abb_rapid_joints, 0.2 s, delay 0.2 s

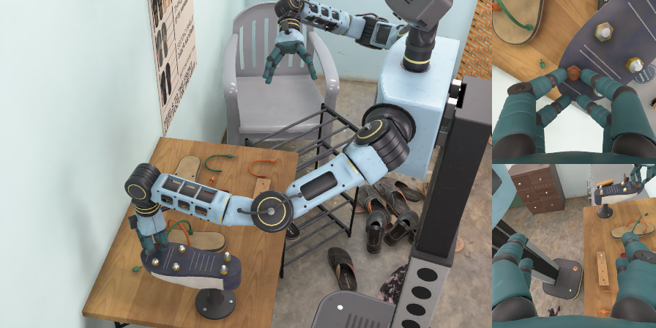R joints 48 51 -34 108 -55 88 -135, 389 -101 418, -30 80 -51, 95 24 -19, 112, tips 19 -66 131, 19 66 131, -19 66 131, -19 -66 131. L joints 51 39 -29 55 -134 97 138, 565 432 188, 0 0 -100, -78 63 0, 14, tips 18 15 131, 19 -16 131, -19 -11 129, -19 11 129. Torso joints 867. Base. Camera -13 1266 1341, 27 -70 -66, -93 -37 0
T_ROB_R: MoveAbsJ [48.0,50.9,-34.5,108.3,-55.5,87.8,-135.2], vmax, fine, tool0;
T_ROB_R: g_MoveTo 111.7;
T_ROB_R: Set_thumb [18.6,-65.9,131.2];
T_ROB_R: Set_index [18.6,65.7,131.2];
T_ROB_R: Set_middle [-18.6,65.7,131.2];
T_ROB_R: Set_ring [-18.6,-65.7,131.2];
T_ROB_L: MoveAbsJ [50.9,38.6,-28.8,54.9,-133.5,96.6,138.0], vmax, fine, tool0;
T_ROB_L: g_MoveTo 14.3;
T_ROB_L: Set_thumb [18.1,14.7,131.4];
T_ROB_L: Set_index [18.6,-15.8,131.3];
T_ROB_L: Set_middle [-18.6,-10.8,129.2];
T_ROB_L: Set_ring [-18.6,11.2,129.5];
Set_torso [866.5];
Set_base [0.0,0.0,0.0];

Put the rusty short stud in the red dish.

T_ROB_L: MoveAbsJ [52.8,39.7,-28.5,57.1,-132.9,100.2,138.9], vmax, fine, tool0;
T_ROB_L: g_MoveTo 0.0;
T_ROB_L: Set_thumb [19.0,8.6,129.2];
T_ROB_L: Set_index [18.6,-6.3,128.3];
T_ROB_L: Set_middle [-18.6,-8.2,128.2];
T_ROB_L: Set_ring [-18.6,8.6,128.4];
Set_base [0.0,0.1,0.0];
